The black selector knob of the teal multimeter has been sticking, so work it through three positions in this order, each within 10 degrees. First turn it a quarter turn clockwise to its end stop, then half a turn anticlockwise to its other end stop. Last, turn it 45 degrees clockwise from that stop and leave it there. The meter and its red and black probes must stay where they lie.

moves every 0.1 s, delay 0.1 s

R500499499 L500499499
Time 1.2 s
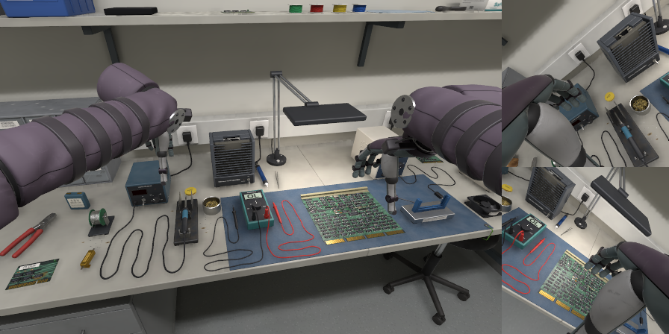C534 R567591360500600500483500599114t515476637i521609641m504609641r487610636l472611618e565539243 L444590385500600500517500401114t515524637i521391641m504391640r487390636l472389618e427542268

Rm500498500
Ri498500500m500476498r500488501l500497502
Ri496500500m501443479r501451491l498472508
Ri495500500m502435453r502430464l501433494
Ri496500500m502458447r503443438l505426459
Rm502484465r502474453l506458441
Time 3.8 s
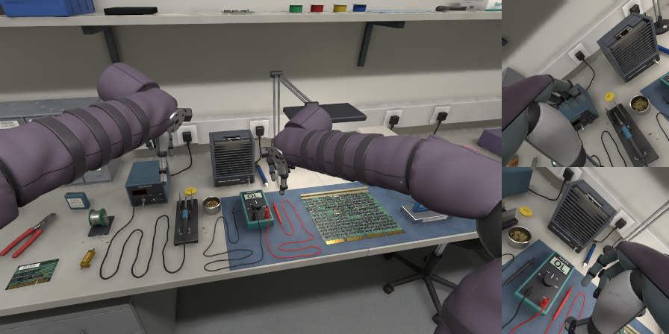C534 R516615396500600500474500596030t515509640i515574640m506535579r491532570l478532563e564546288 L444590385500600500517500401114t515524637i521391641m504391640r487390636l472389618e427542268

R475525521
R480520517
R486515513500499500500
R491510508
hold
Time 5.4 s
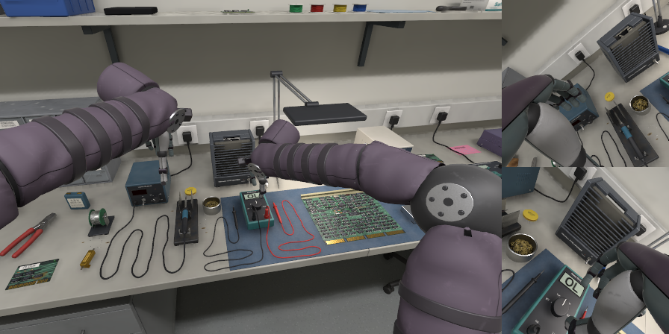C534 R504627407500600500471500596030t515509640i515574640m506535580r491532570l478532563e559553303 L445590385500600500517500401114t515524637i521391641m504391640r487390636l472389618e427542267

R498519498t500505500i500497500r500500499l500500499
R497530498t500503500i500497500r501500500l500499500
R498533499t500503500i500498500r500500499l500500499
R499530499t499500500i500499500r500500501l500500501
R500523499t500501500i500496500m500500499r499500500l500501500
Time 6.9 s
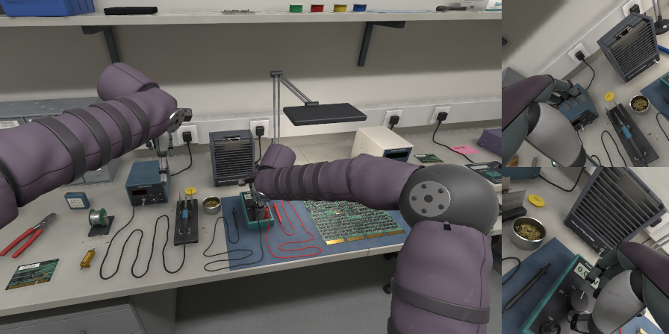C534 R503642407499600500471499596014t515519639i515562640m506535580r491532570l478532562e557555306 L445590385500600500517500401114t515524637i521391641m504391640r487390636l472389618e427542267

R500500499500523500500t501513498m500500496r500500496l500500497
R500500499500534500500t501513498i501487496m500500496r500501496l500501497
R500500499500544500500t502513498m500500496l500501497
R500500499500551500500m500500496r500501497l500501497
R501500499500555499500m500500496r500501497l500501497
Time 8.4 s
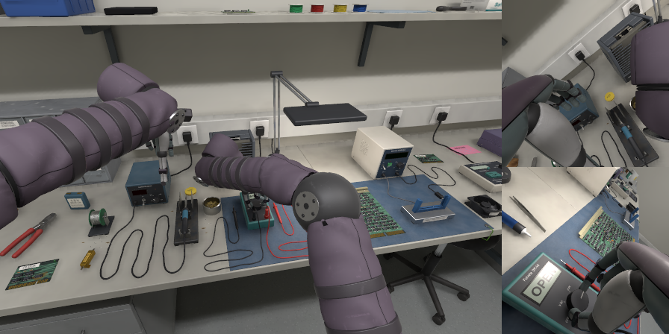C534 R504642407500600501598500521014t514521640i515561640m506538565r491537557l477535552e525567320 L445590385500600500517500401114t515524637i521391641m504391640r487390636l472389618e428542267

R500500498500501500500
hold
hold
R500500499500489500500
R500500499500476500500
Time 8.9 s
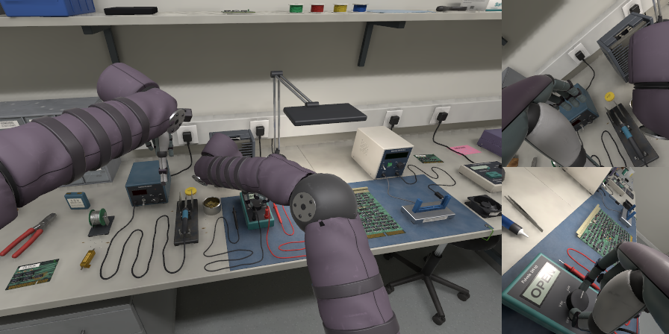C534 R504642407500600501598500520014t514521640i515561640m506538565r491537557l477535552e525567320 L445590385500600500517500401114t515524637i521391641m504391640r487390636l472389618e428542267

R500500499500460500500t503513497i501488496
R500500499500448500500e540474480
R500500499500441500500
R500500499500439500500
R499500499500438500500
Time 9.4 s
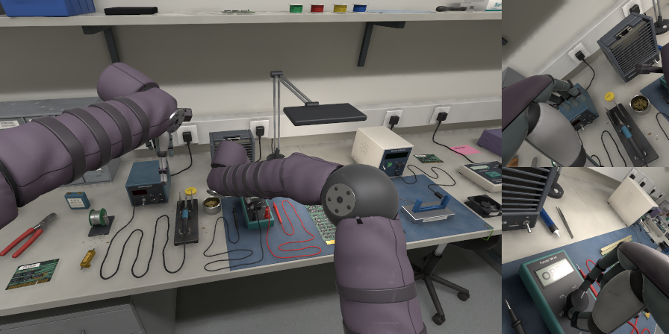C534 R504642407500600500566500575014t516521639i515561640m506538565r491537557l477535552e541557311 L445590385500600500517500401114t515524637i521391641m504391640r487390636l472389618e428542268

R499500498501439500500
R499500498501442501500
R500500498501446501500
R500500499500450501500
R500500499500453501500e534515509
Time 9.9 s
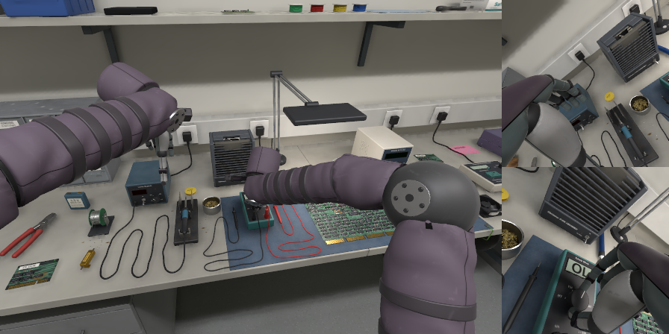C534 R503642407501600500487500599013t516522639i514562640m506538565r491537557l477535552e556554306 L445590385500600500517500401114t515524637i521391641m504391640r487390636l472389618e427542268

R499500500500456501500
R500500499500459500500
R499500499500462500500
R499500499500468501500t500512498i502487496
R500500499499476501500
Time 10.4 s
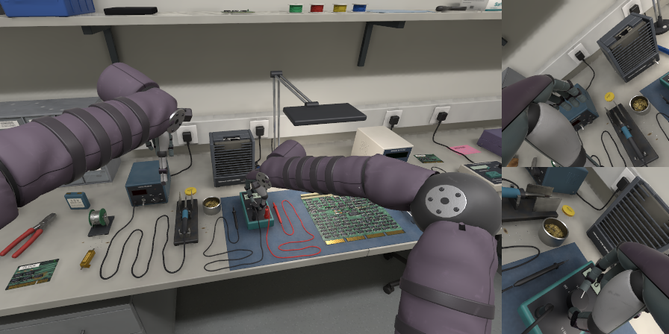C534 R503642407501600501432500574014t516521639i515562640m506538565r491537557l477535552e569564312 L445590385500600500517500401114t515524637i521391641m504391640r487390636l472389618e427542267

R500499499499485501500t500506499i501494498
Rt500501500i499501500
R500499499499504501500t500498500i499503500
R500499499499517500500t500496500i500504500
R499499499500529500500t500493500i501508500m500499504r500498504l500499503e479474484
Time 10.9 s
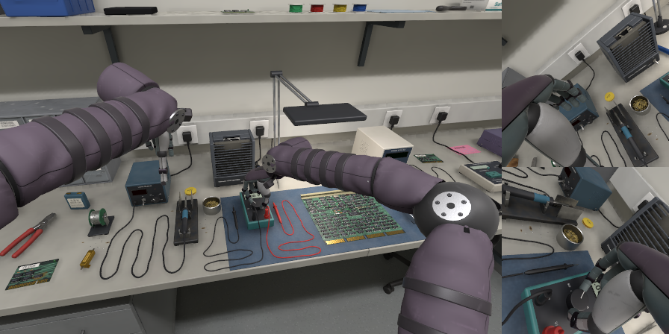C534 R503642407500600500423500563017t516519640i514564640m506538565r491537557l477535552e571566314 L445590385500600500517500401114t515524637i521391641m504391640r487390636l472389618e427542267

R499498499500537500500i501506500m500497508r500497507l501497506
R500498499501541500500t499497500m500497509r500496508l501497507
R500497499501543500500m500499509r500499507l500499506
R500497499501544501500m500500506r500499505l500500504
R500498499501544501500r500500504l500500503
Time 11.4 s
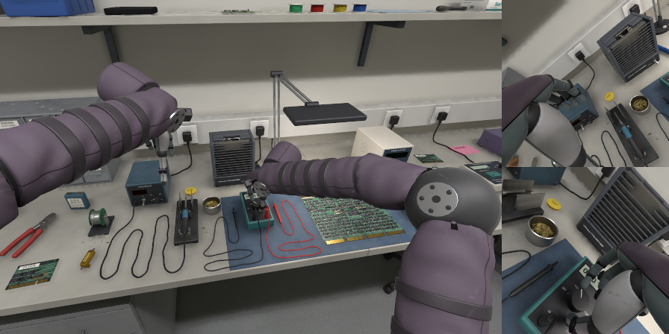C534 R503642407500600499461501592024t515513640i515570640m506535576r491532566l478532560e560556307 L445590385500600500517500401114t515524637i521391641m504391640r487390636l472389618e427542267

R501498500501541500500m500500502
R500499500501536500500e479500504
R500499500501528500500
R500499499500519500500t500507500i500493500
R500499499500511500500t500502500i500499500
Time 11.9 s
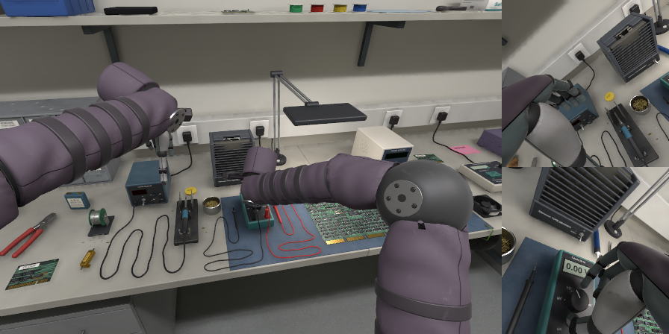C534 R503642407499600500516500599025t515513640i515570640m506535580r491532570l478532563e549553306 L445590385500600500517500401114t515524637i521391641m504391640r487390636l472389618e428542267

Rt500506499i500494499m500500498r500500498l500500499
Rt500504500i500495500m500501500r500499500l500499500
R500499499i500496500m500500501r500500501
Rt500499500i500501500r500500501l500500501
Rt500504499i500496498m500500499r500500499l500501499
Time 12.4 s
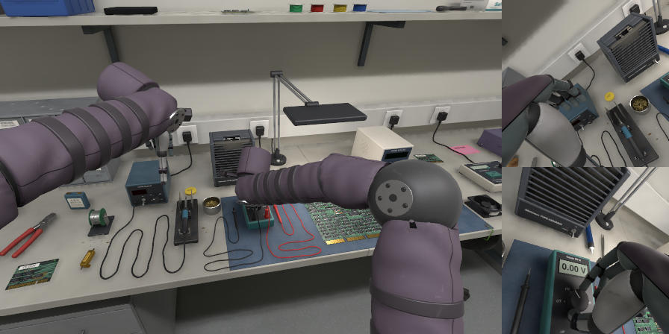C534 R503642407499600500526500597016t515519639i515564640m506535580r491532570l478531563e547553307 L445590385500600500517500401114t515524637i521391641m504391640r487390636l472389618e427542267

Rt500509498i501491497m500500496r500500496l500501497
Rt501512498i502488497
R500499499500495500500m500500496r500500496l500501497
R500500499500487500500t501512498i501488497m500500496r500501496l500501497
R500501499500474500500m500500496l500501497
R500501499500462500500m500500496r500501497l500501497
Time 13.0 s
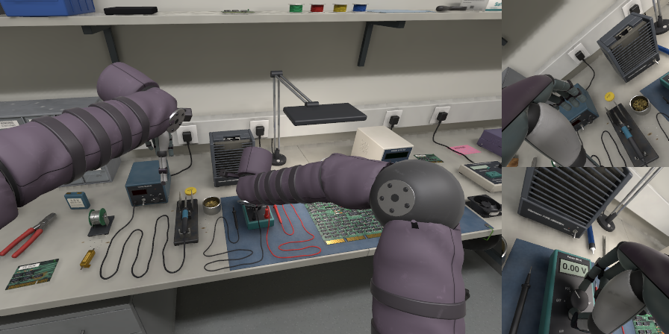C534 R503642407500600500517500598013t515521639i516562640m507535573r491533564l478533558e550553306 L445590385500600500517500401114t515524637i521391641m504391640r487390636l472389618e428542267

R500501499500455500500m500500496r500501497l500501497
R500501499501453500500
R500501499501455500500m500501497r500501497l500501497
R500501499501458500500
R500501499500462500500e536530521
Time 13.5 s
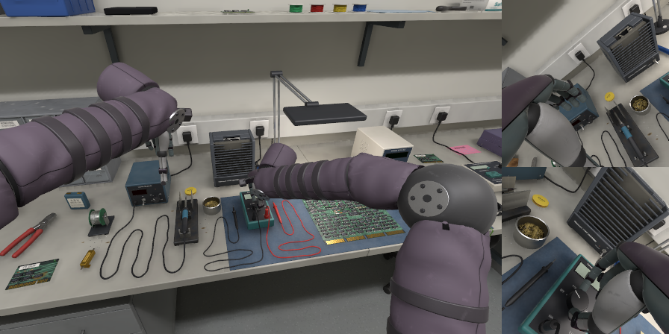C534 R503642407500600500456500590013t515521639i515562640m507536568r491534559l478535553e561557308 L445590385500600500517500401114t515524637i521391641m504391640r487390636l472389618e427542268

R500501499500469501500m500502498r500502499l499501499
R500501499500477501500
R500501499500486501500
hold
R500501498499497500500
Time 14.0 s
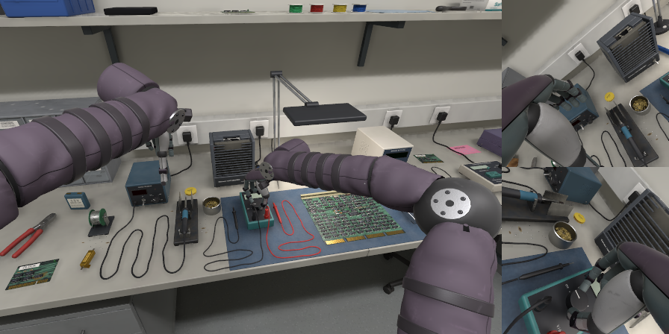C534 R503642407500600501427499568015t518520639i515562640m507538566r491536558l477536552e570566313 L444590385500600500517500401114t515524637i521391641m504391640r487390636l472389618e427542268

Rt497512497
hold
hold
R500501499500509500500
R500501499500520500500
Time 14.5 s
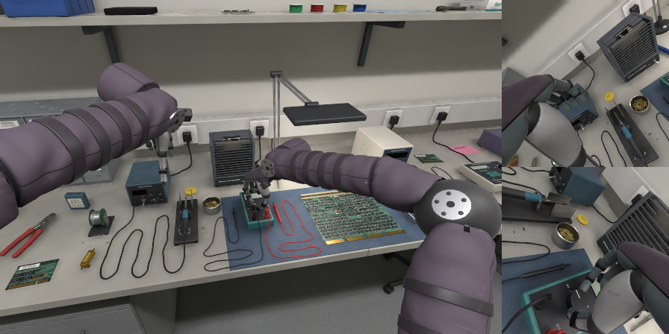C534 R503642407500600501426499567014t517521639i515562640m507538566r491536558l477536552e570565313 L445590385500600500517500401114t515524637i521391641m504391640r487390636l472389618e427542267

R500501499499531500500
R500501499499538500500
R501501499500542500500e462475483
R501500499501544500500
R501500499501543500500
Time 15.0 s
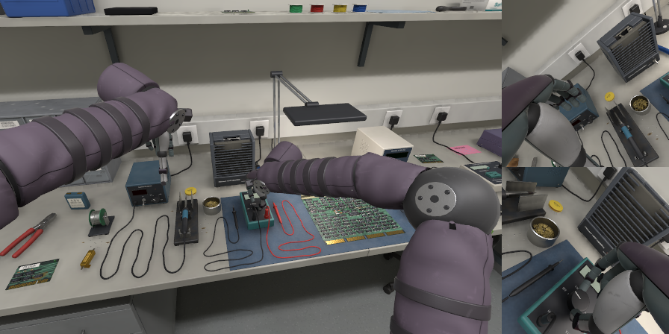C534 R503642407500600500465500594014t513521639i515561640m507538566r491536558l477536552e556555306 L444590385500600500517500401114t515524637i521391641m504391640r487390636l472389618e427542268

R501500499501539500500t503512498
R501500499501532500500
R501500499501520500500
R501500499500510500500
hold
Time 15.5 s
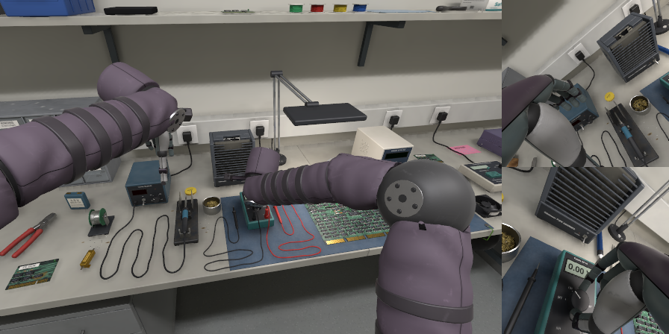C534 R503642407499600501509499600014t513521639i515562640m507538566r491536558l477536552e549552305 L445590385500600500517500401114t515524637i521391641m504391640r487390636l472389618e428542267

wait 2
Rt502509499i501492498
Rt500502500i500498500
R500498499t500499500i500501500
R500497499t500497500i500503500
R500492499t500495500i500505500m500500501r500500501
R500486499t501492500i500508500m500498506r500498505l501498505
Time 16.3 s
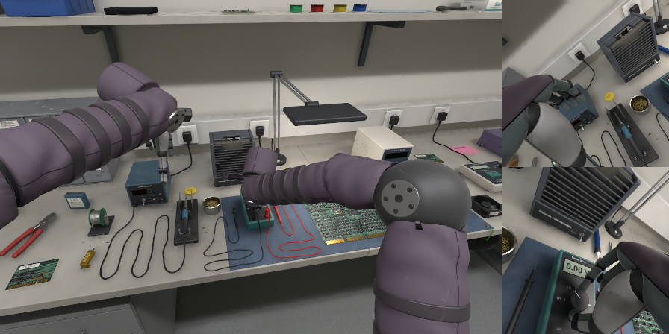C534 R503642407500600500512500599018t514518639i516564640m507538566r491536558l477536552e549552305 L445590385500600500517500401114t515524637i521391641m504391640r487390636l472389618e428542267

R500477498t501495500m500499507r500496508
R500469498m500499507r500497508l500498505
R499460497m500499507r500498506l500498505
R498453495m500499506r500500504l500498505
R498450490m500499504r500500502
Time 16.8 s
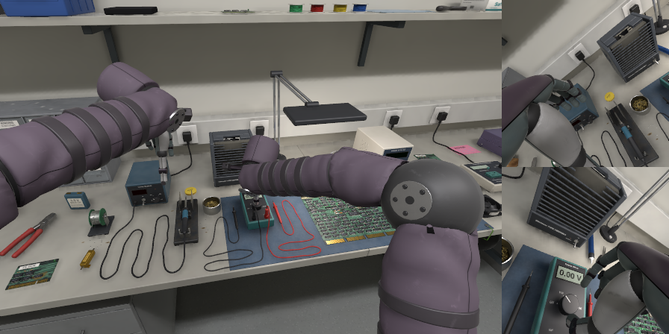C534 R503631406499600500512500599026t515512639i515572641m507536576r491532568l477532559e550550301 L445590385500600500517500401114t515524637i521391641m504391640r487390636l472389618e427542267

R498452483m500500502r500500501l500500502
R498460477
R498469473m500500501
R497480474
R498488479
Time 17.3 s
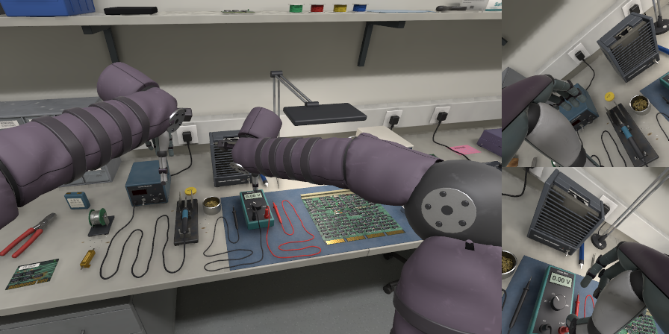C534 R502613399499600501512499599026t515512639i515572641m506535580r491532570l477532562e552545293 L445590385500600500517500401114t515524637i521391641m504391640r487390636l472389618e428542267

R499493487
R499497493
hold
hold
hold
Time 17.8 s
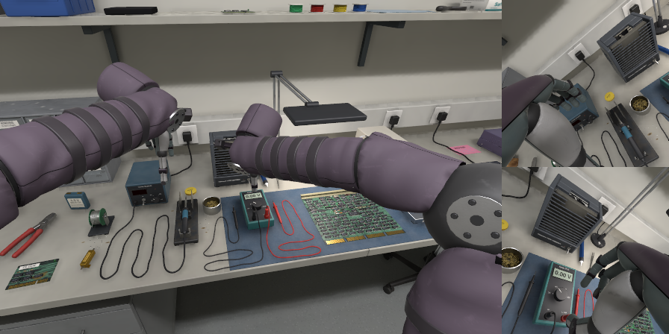C534 R501611395499600500512500599026t515512639i515572641m506535580r491532570l477532562e553544290 L445590385500600500517500401114t515524637i521391641m504391640r487390636l472389618e428542268

hold
hold
hold
hold
hold
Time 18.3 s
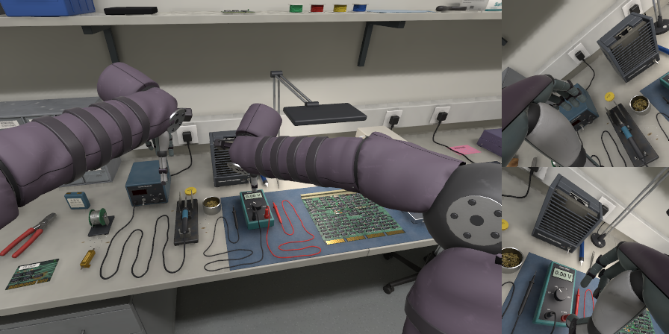C534 R501611394499600500512500599026t515512639i515572641m506535580r491532570l477532562e553544290 L445590385500600500517500401114t515524637i521391641m504391640r487390636l472389618e428542268

hold
hold
hold
hold
hold
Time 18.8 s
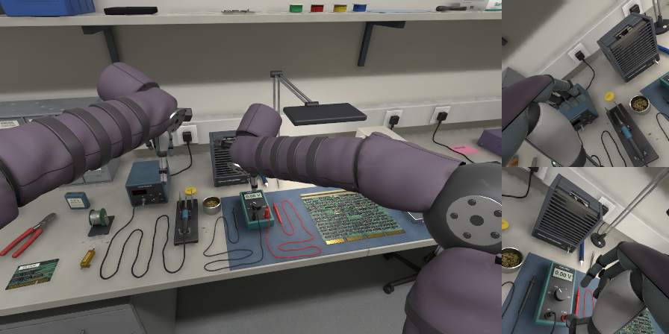C534 R501611394499600500512500599026t515512639i515572641m506535580r491532570l477532562e553544290 L445590385500600500517500401114t515524637i521391641m504391640r487390636l472389618e428542268

done
